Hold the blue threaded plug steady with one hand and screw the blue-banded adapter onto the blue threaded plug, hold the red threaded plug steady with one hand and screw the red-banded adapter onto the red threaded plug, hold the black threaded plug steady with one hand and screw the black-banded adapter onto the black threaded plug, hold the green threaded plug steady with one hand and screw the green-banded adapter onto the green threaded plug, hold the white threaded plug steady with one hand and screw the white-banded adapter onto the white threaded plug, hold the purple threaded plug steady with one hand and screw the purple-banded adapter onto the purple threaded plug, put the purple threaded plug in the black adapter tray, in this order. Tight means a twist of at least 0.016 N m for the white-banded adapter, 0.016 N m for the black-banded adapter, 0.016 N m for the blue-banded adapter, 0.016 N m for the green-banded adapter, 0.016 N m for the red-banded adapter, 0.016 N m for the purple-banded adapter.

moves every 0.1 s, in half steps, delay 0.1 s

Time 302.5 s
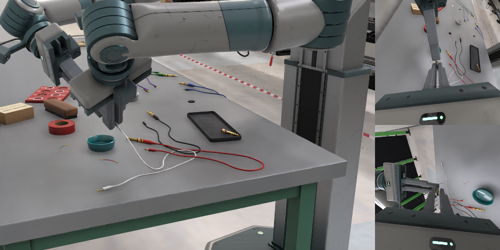C518 R461566477566558452474578558014e451524588 L465571474489571570574459553008e552519460

R501498506406418570500
R501496506408418571500
R502496504406418572500
R502496504406418572500
R502498504405416571500
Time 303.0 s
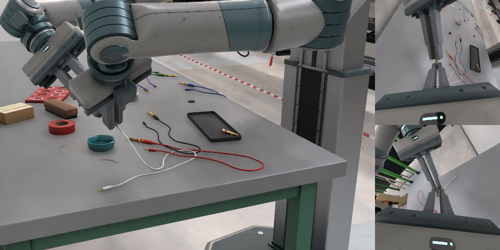C518 R461566477566558451426561472014e452526588 L465571474489571570574459553008e552519460

R504498505408416571500
R504498505408416571500
R502496504408418571500
R502496504406418570500
R502496504406418570500
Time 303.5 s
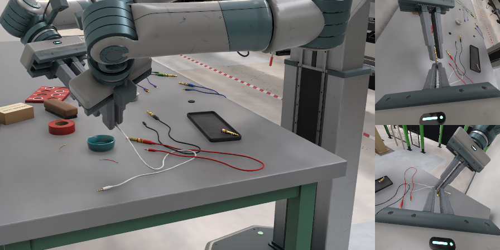C518 R461566477566558452451484414014e453528588 L465571474489571570574459553008e552519460

R502498504411422569500
R502498504436444549500
hold
hold
hold
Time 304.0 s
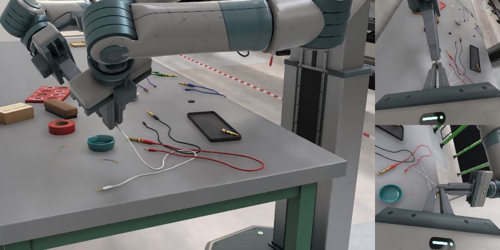C518 R461566477566558451502434425014e453529587 L465571474489571570574459553008e552519460

R503498507500498500500
hold
hold
hold
R501496503499502502494
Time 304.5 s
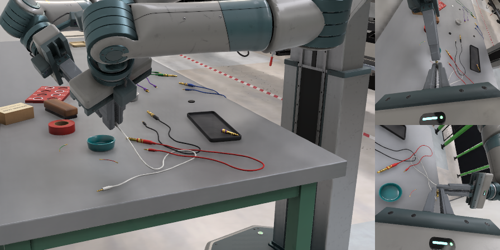C518 R461566477566558452503434425014e453528587 L465571474489571570574459553008e552519460

hold
hold
R501498506500500500500
R502498504516514487500
R502498504545540465500
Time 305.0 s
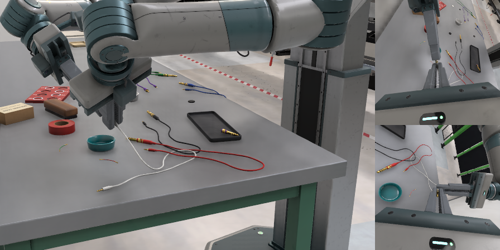C518 R461566477565558451503434425008e453529588 L465571474489571570574459553008e552519460

R502498504572564445500
R502496504586578435500
R501496506591582431500
R501498506592582429500
R501498506592582429500
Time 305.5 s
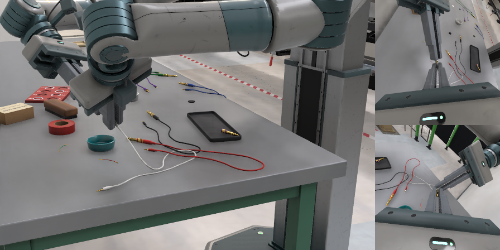C518 R461566477566558452447490416008e452527588 L465571475489571570574459553008e552519460

R502498504592582429500
R502496504594584430500
R501496506594584430500
R503496507592584429500
R503498507592582429500
